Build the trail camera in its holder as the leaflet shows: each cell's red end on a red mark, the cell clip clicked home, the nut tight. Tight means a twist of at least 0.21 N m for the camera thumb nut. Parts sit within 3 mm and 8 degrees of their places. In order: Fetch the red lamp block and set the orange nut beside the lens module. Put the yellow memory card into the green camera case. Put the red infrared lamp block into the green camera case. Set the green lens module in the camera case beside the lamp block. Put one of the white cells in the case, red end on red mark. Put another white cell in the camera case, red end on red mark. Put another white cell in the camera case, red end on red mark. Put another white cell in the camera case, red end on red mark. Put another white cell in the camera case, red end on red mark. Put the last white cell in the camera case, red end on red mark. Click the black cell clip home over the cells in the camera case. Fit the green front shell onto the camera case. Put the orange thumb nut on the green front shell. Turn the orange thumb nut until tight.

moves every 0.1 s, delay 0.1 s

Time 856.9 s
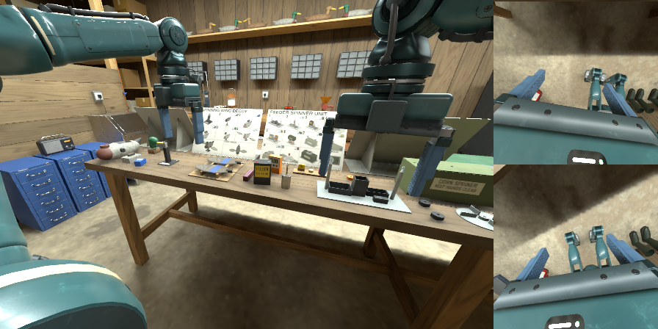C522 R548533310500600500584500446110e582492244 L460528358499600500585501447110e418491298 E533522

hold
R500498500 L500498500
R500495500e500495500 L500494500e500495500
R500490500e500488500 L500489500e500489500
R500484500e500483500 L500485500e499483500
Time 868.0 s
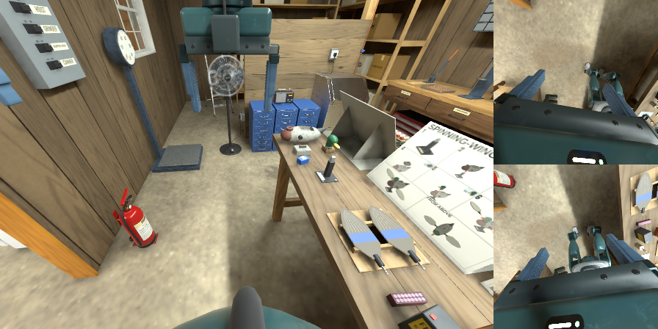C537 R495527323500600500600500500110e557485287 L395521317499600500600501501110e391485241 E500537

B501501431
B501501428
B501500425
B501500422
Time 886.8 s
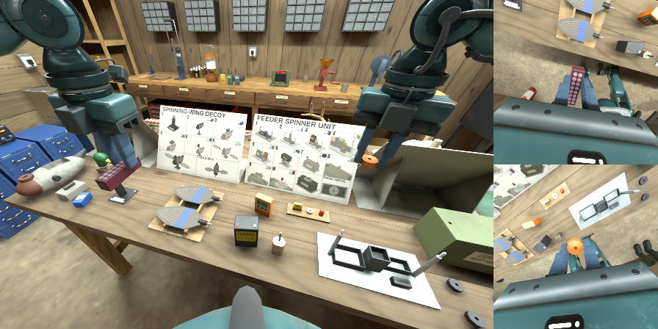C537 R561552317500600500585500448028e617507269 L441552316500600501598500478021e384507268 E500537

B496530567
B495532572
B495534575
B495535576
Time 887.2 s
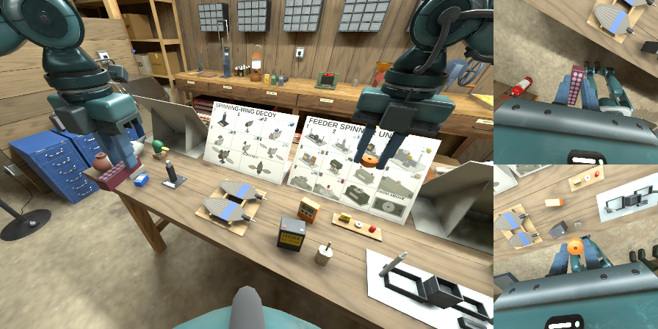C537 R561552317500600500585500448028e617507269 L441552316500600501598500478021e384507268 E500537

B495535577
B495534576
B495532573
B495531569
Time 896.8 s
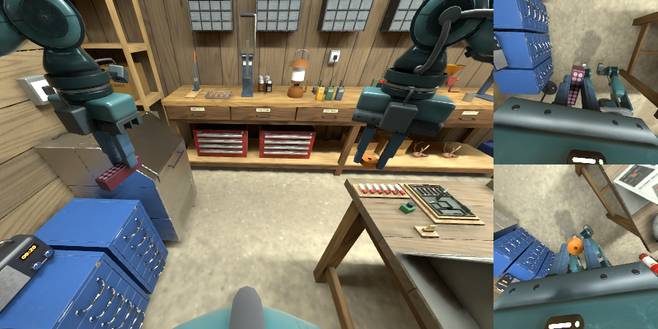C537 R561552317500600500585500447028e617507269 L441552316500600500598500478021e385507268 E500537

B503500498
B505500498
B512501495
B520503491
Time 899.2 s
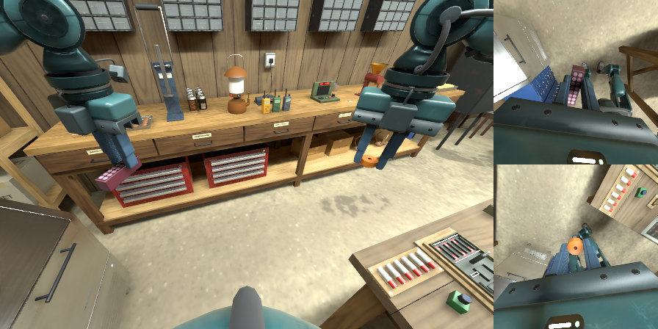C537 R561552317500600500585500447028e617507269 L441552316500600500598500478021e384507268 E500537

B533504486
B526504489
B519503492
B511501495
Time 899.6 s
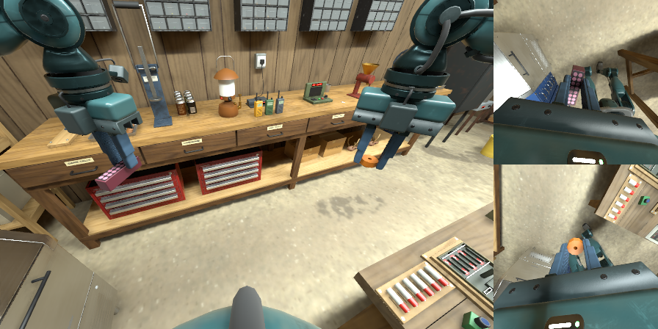C537 R561552317500600500585500448028e617507269 L441552316500600500598500478021e384507268 E500537

B504500498
B503502494
B508506485
B514510474
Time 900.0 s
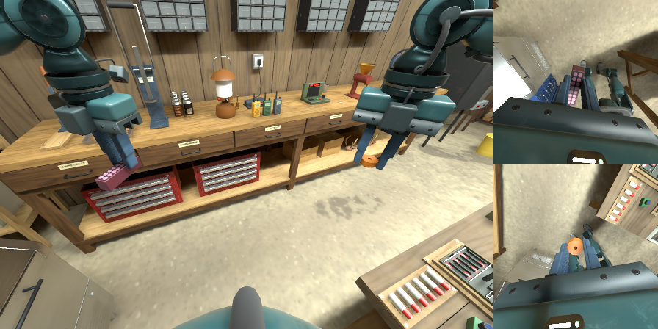C537 R561551317500600500585500447028e617507269 L441552316500600501598500478021e384507269 E500537

B519514465
B524517456
B528520448
B532522440
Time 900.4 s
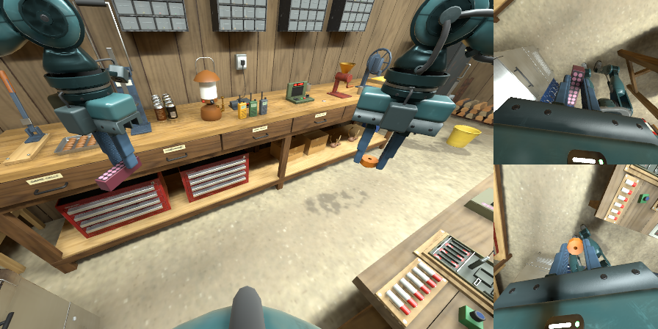C537 R561551317500600500585500447028e617507269 L441552316500600501598500478021e384507268 E500537

B535524434
B538526429
B540527425
B542528423
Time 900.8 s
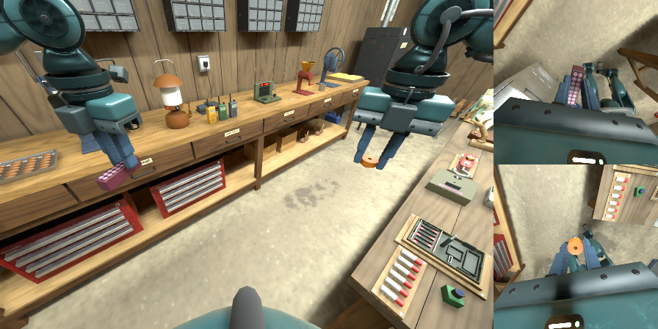C537 R561551317500600500585500447028e617507269 L441552316500600501598500478021e385507268 E500537

B542528422
B542528422
B541527424
B539526427
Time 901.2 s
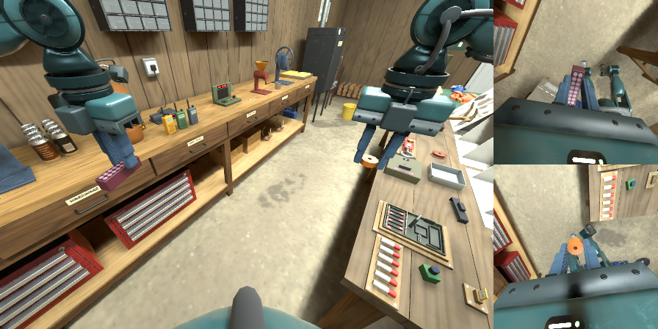C537 R561551317500600500585500448028e618507269 L441552316500600500598500478021e385507268 E500537

B537525431
B534523436
B530521443
B526518451
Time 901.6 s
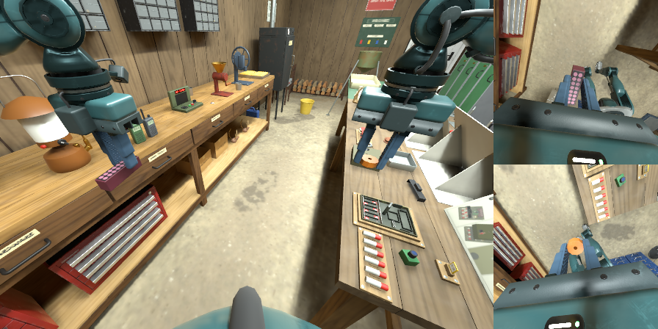C537 R561551317500600500585500447028e618507269 L441552316500600500598500478021e385507268 E500537

B522516459
B517512468
B511509478
B506505488
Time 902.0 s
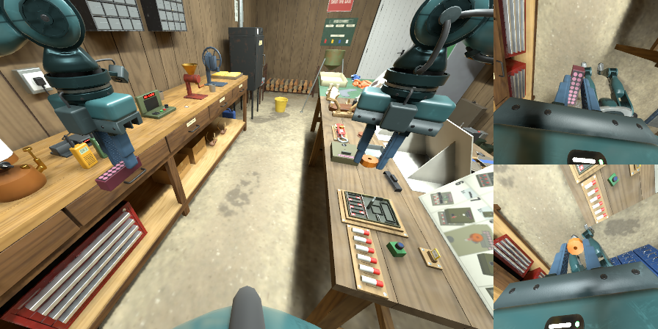C537 R561551317500600500585500447028e618507269 L441552316500600500598500478021e385507268 E500537

hold
hold
hold
hold
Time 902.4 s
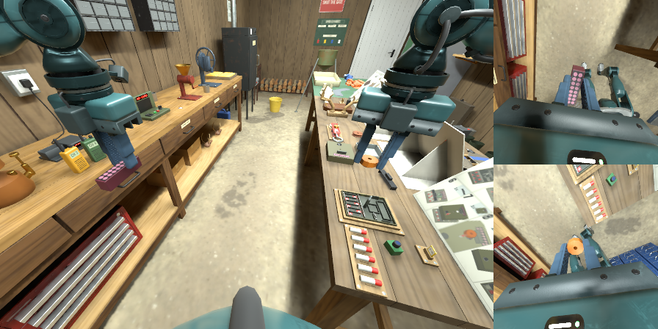C537 R561551317500600500585500447028e617507269 L441552316500600501598500478021e385507268 E500537

hold
B501501499
B503503494
B508506487
B513510479
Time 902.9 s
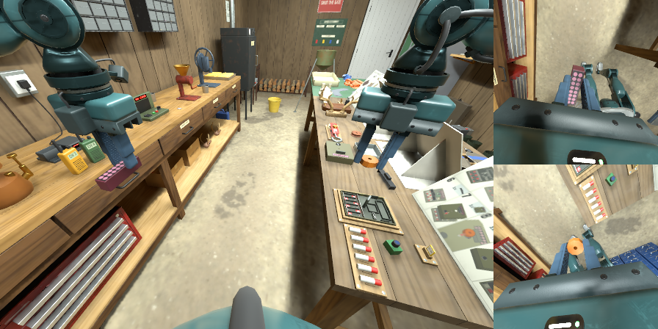C537 R561551317500600500585500448028e617507270 L441552316500600501598500478021e384507267 E500537

B517513472
B521516466
B525519460
B528522453
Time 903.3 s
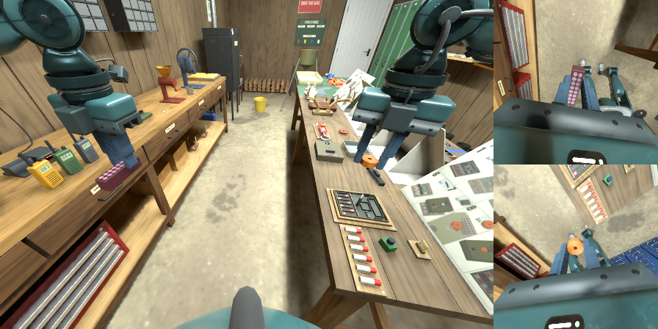C537 R561551317500600500585500448028e618507270 L441552316500600501598500478021e385507265 E500537

B532524447
B535526442
B538528438
B541530434
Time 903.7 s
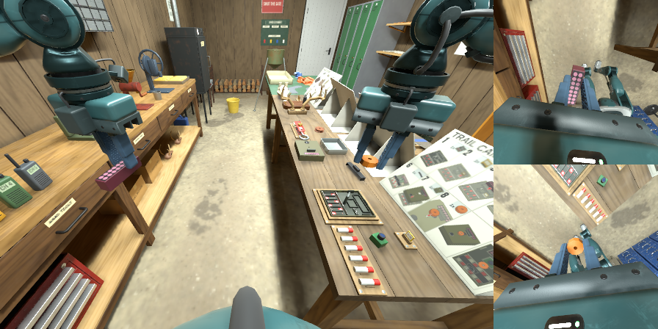C537 R561551317500600500585500447028e618507270 L441552316500600501598500478021e385507264 E500537

B544531430
B545532426
B547533424
B548534423
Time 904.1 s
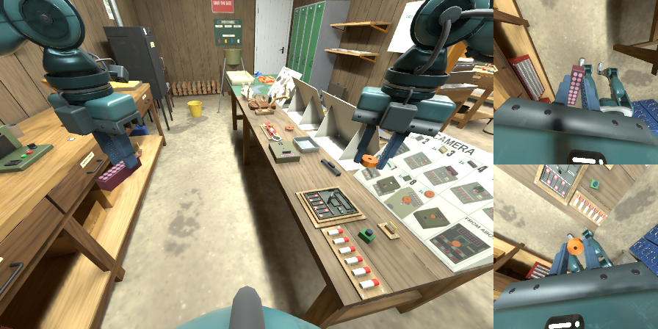C537 R561551317500600500585500447028e618507270 L441552316500600501598500478021e385507262 E500537

B548535422
B548535422
B549534422
B548534423
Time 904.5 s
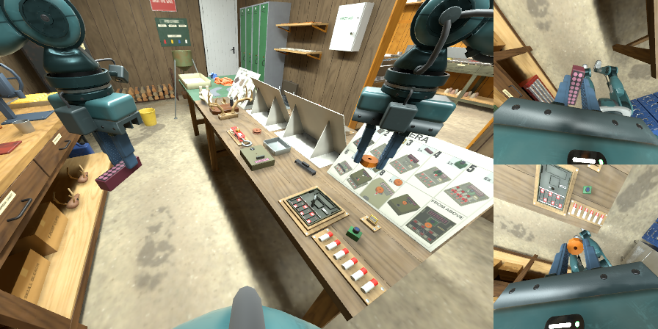C537 R561551317500600500585500447028e618507270 L441552316500600501598500478021e386507262 E500537

B547533425
B545532427
B543531430
B541530434
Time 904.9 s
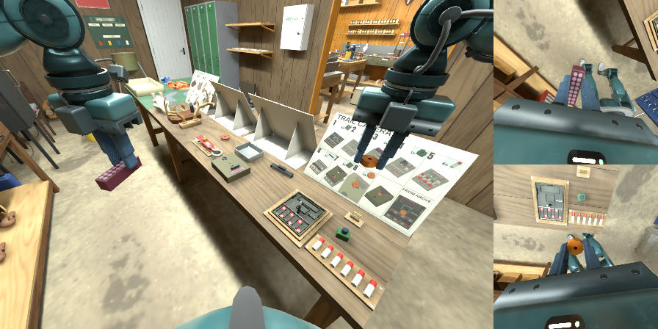C537 R561551317500600500585500447028e618507270 L441552316500600500598500478021e385507263 E500537

B538528438
B535526442
B532524447
B528521453
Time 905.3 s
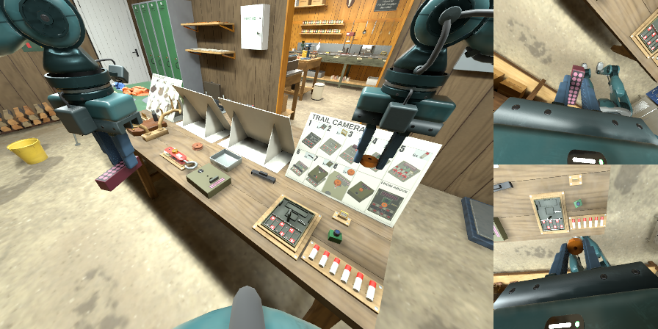C537 R561551317500600500585500448028e618507270 L441552316500600500598500478021e385507264 E500537

B524518460
B520516467
B516513473
B512510480
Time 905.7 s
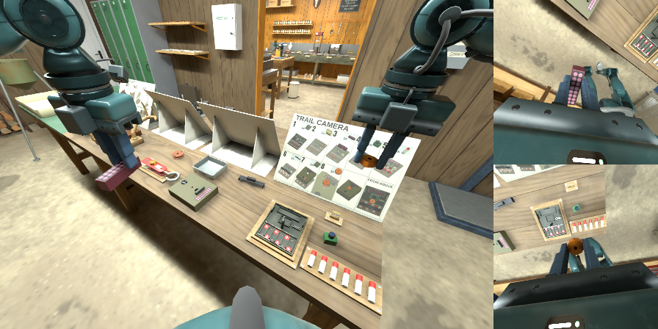C537 R561551317500600500585500448028e618507269 L441552316500600500598500478021e385507266 E500537

B508506487
B503503494
B501503493
B502508482
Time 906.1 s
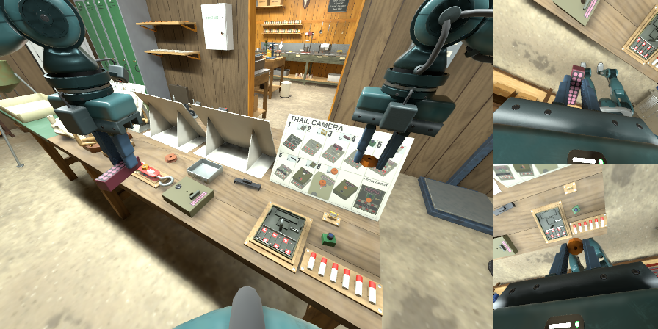C537 R561552317500600500585500447028e617507269 L441552316500600500598500478021e385507268 E500537

B505515467
B508521454
B510526444
B511530436
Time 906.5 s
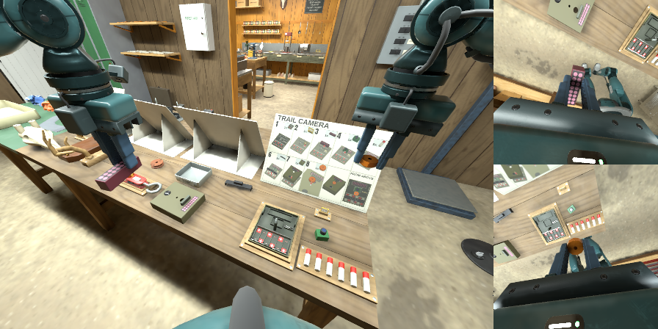C537 R561551317500600500585500447028e618507271 L441552316500600501598500478021e385507265 E500537

B511531431
B511531429
B511531431
B511529437
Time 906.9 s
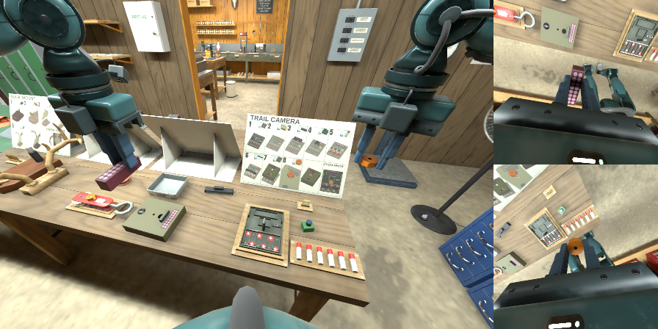C537 R561551317500600500585500447028e618507272 L441552316500600501598500478021e385507265 E500537

B509525446
B507519456
B505513469
B502507484
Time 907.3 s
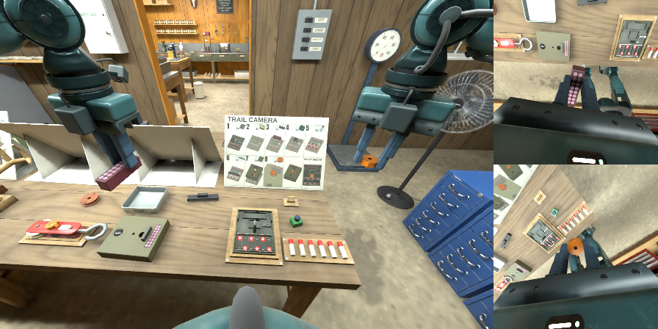C537 R561551317500600500585500448028e618507270 L441552316500600500598500478021e385507267 E500537

hold
hold
hold
hold
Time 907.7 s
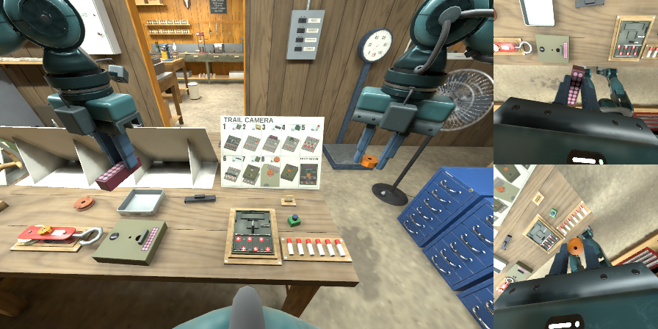C537 R561551317500600500585500447028e617507269 L441552316500600501598500478021e384507268 E500537

hold
hold
hold
R500505503500502500500
R500511507500505500500
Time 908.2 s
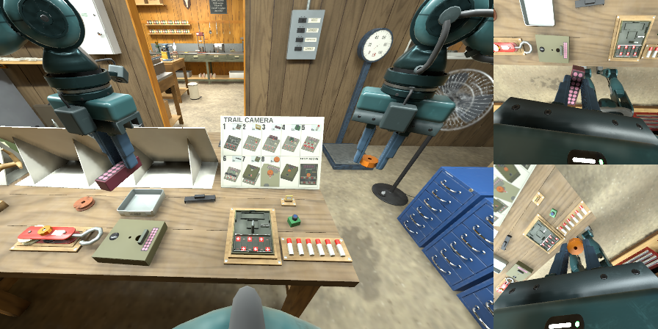C537 R561552317500600500585500447027e617507269 L441552316500600501598500478021e385507268 E500537

R500521513500510500500
R500531518500515500500
R500538522500519500500
R500542525500521500500e492508516
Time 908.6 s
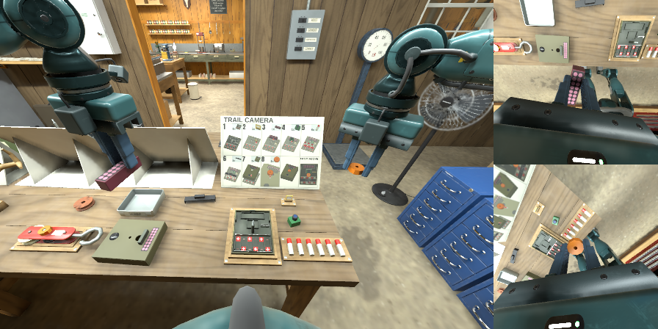C537 R561563324500600500574500433027e616509273 L441552316500600501598500478021e385507268 E500537

R500544526501521500500e491508517
R500544526501521500500e490511519
R500544526501521500500e489514520
R500545525501521500500e488515520
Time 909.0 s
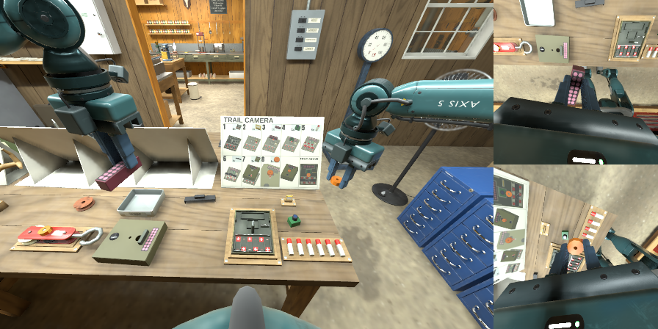C537 R561582335500600499548499412027e612514281 L441552316500600501598500478021e385507268 E500537

R499547521501518500500e489517518
R499548516501514500500e489519517
R500550509500508500500e492522514
R500550505e493522512
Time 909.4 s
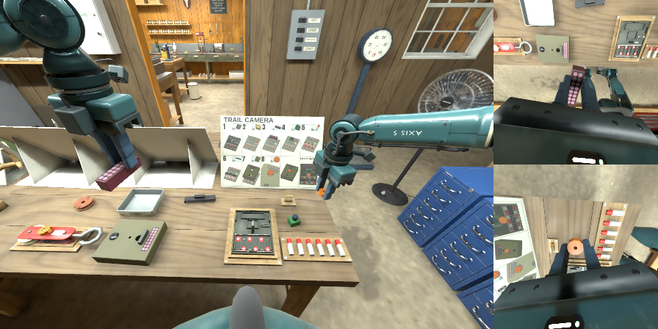C537 R561603343501600500525500403028e607521289 L441552316500600501598500478021e385507268 E500537

R500549502e496526509
R500546500e498531507
R500537500
R500528500
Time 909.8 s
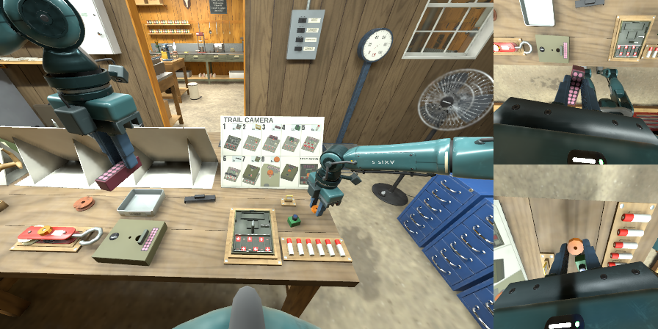C537 R561625344501600499525499403027e604533294 L441552316500600501598500478021e385507268 E500537

R499518500
R500512500
R500509500
R500508500
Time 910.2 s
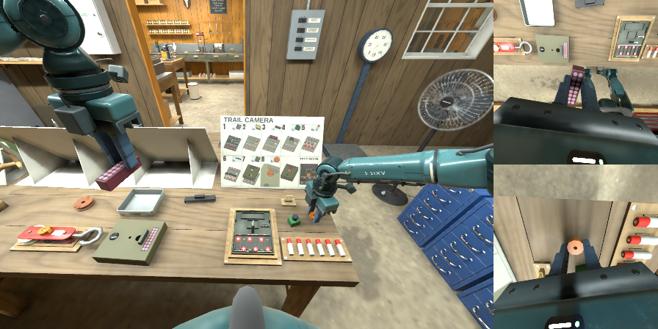C537 R561632344501600500525500403027e603539295 L441552316500600501598500478021e385507268 E500537

R500505500
hold
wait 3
R500502500
R500500500500500500511
